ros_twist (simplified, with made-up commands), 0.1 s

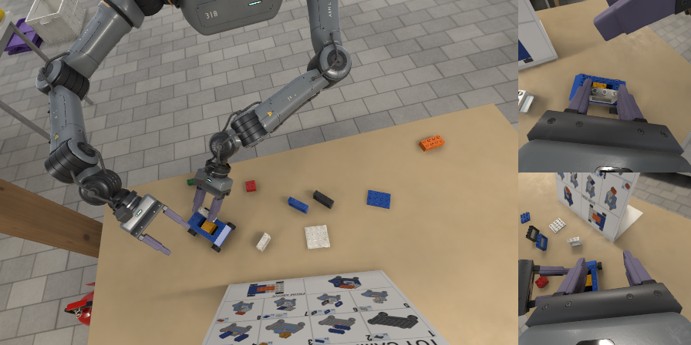R 683 -273 172, 52 55 -65, 73 -69 0, 65. L 604 -216 104, 58 -53 -62, -68 -74 -1, 47. Camera 899 2 785, -49 -5 -87, 17 97 -15

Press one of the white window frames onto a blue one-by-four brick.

right_twist: {linear: {x: 0.000, y: 0.000, z: 0.000}, angular: {x: 0.00, y: 0.00, z: 0.00}}
right_gripper: {position: 0.065}
left_twist: {linear: {x: 0.002, y: 0.001, z: -0.018}, angular: {x: 0.00, y: 0.00, z: 0.00}}
left_gripper: {position: 0.037}
